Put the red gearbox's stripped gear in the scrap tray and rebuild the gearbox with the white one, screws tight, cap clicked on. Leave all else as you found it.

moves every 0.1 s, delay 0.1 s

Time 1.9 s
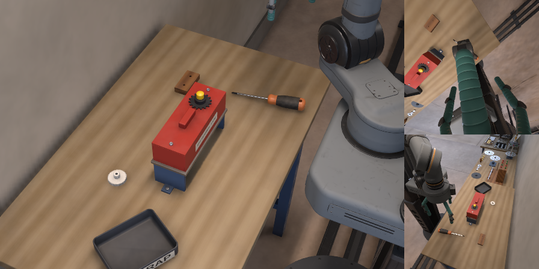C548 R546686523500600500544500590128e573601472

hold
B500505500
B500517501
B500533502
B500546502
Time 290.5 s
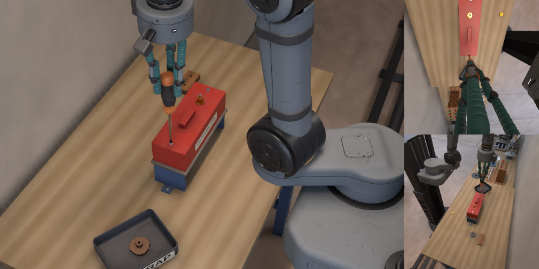C548 R482685452500600499598500522031e525602413

R499502499500560500500
R499502500500560500500
R499502500500560500500
R499502500500560500500
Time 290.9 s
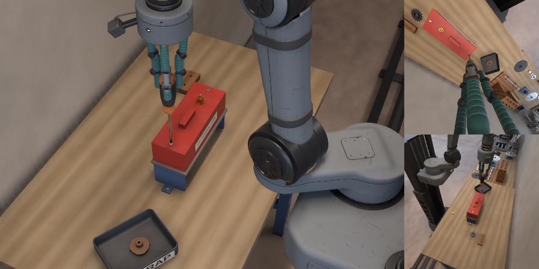C548 R482685452500600500578500438031e523602411

R499502500500560500500
R499502501500560500500
R500502501500559500500
R500502501500560500500
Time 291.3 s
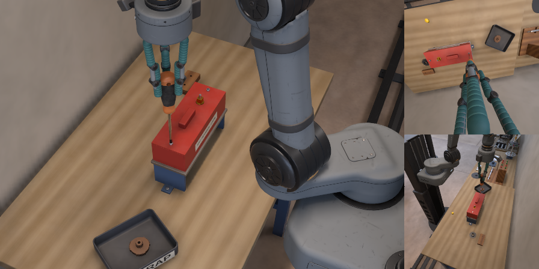C548 R481685452500600500501500400031e522603410

R500501500500556500500
R499500500500535500500
R499498500500509500500
R500498500500478500500
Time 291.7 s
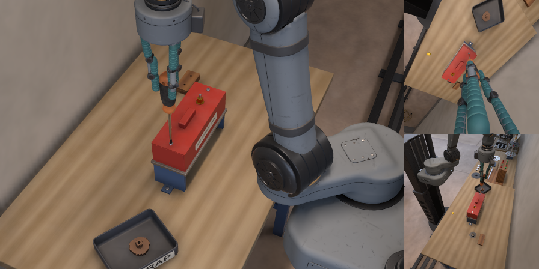C548 R481685452500600500441500419031e521603409

R501499500500453501500
R501500500500443501500
R500500500501442500500e500500499
R500499499501441500500
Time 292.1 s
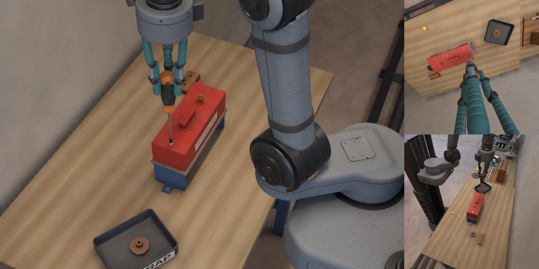C548 R482685452500600500517500401031e522603409

R500499499501441500500
R501500500501441500500
R501500501500442500500
R501500501500442500500
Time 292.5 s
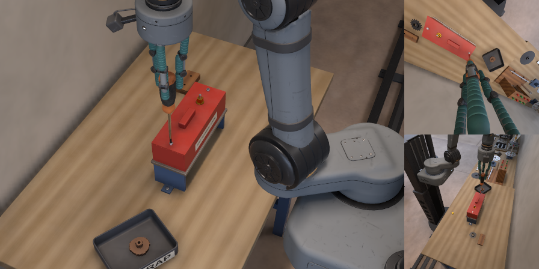C548 R482685451500600501582501443031e523602410

R500500500500442500500
R500500500500441500500
R500500501500441500500
R501500501500442500500
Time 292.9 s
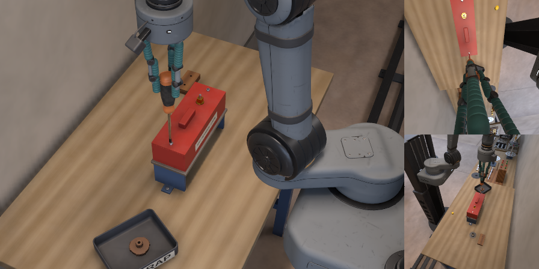C548 R482684452500600500596500528031e525602412

R501500501500442500500
R500500500500441500500
R500500500500441500500
R500500501500442500500e502499504
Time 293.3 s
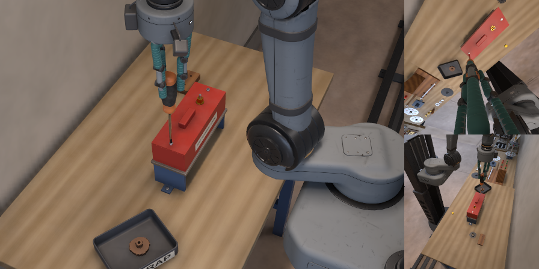C548 R482685452500600500539500592031e527601414

R500500501500442500500
R499500500501441500500
R499500500501441500500
R500501500500442500500
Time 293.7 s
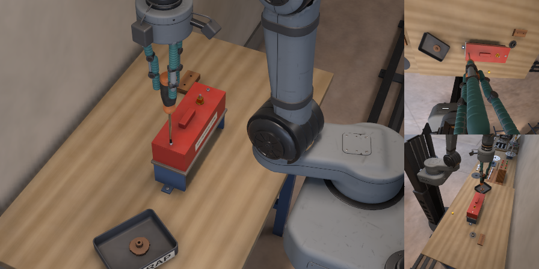C548 R482685452500600500452500588031e528601417

R500502500500447500500
R500502500500467500500
hold
hold
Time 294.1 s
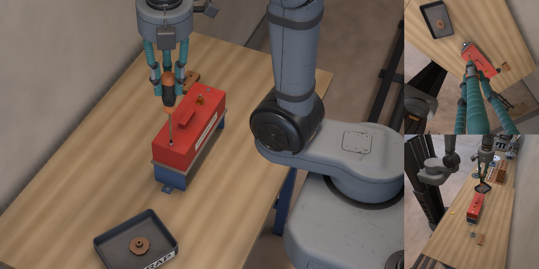C548 R482685452500600500410500543031e530601420

hold
R500502500500525500500
R500502500500550500500
R500502500500559500500
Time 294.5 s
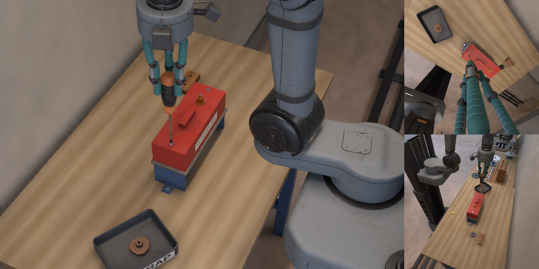C548 R482685452499600500431500572031e529601419

R500502500500559500500
R500502500499560500500
R500502500499560500500
R500502500500560500500
